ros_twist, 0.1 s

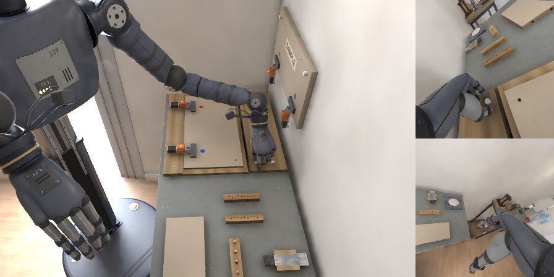R 504 -192 1302, 0 0 -100, 100 0 0, 96, tips 15 -12 123, 21 106 124, 4 106 125, -13 107 122, -28 104 102. L 510 415 890, 0 0 -100, -78 62 0, 12, tips 15 -28 124, 15 -66 126, 7 -43 74, -10 -40 66, -21 -39 59. Base. Camera 847 -263 1783, -44 53 -72, 77 63 -1

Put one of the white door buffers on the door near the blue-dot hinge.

right_twist: {linear: {x: 0.000, y: 0.000, z: 0.000}, angular: {x: 0.00, y: 0.00, z: 0.00}}
right_gripper: {position: 0.096}
right_thumb: {thumb_x: 0.000, thumb_y: 0.000, thumb_z: 0.000}
right_index: {index_x: 0.000, index_y: 0.000, index_z: 0.000}
right_middle: {middle_x: 0.000, middle_y: 0.000, middle_z: 0.000}
right_ring: {ring_x: 0.000, ring_y: 0.000, ring_z: 0.000}
right_little: {little_x: 0.000, little_y: 0.000, little_z: 0.000}
left_twist: {linear: {x: 0.000, y: 0.000, z: 0.000}, angular: {x: 0.00, y: 0.00, z: 0.00}}
left_gripper: {position: 0.003}
left_thumb: {thumb_x: 0.000, thumb_y: 0.000, thumb_z: 0.000}
left_index: {index_x: 0.000, index_y: 0.000, index_z: 0.000}
left_middle: {middle_x: 0.000, middle_y: 0.000, middle_z: 0.000}
left_ring: {ring_x: 0.000, ring_y: 0.000, ring_z: 0.000}
left_little: {little_x: 0.000, little_y: 0.000, little_z: 0.000}
cmd_vel: {linear: {x: 0.000, y: 0.000}, angular: {z: 0.00}}
